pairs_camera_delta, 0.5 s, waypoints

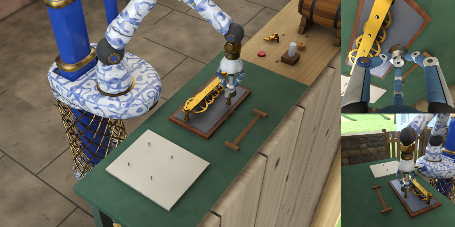R 239 -113 1744, 4 71 70, 83 37 -42, 35, tips 0 -25 146, 22 13 146, -22 13 147. Base. Camera 2094, -4 -71 -70

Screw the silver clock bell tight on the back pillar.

position x=+0 y=+0 z=+0 rotation rx=-2.3 ry=-42.3 rz=-41.8 grip=+1 thumb thumb_x=+0 thumb_y=+0 thumb_z=+0 index index_x=+0 index_y=+0 index_z=+0 middle middle_x=+0 middle_y=+0 middle_z=+0 | base forward=+0 left=+0 turn_left=+0.0
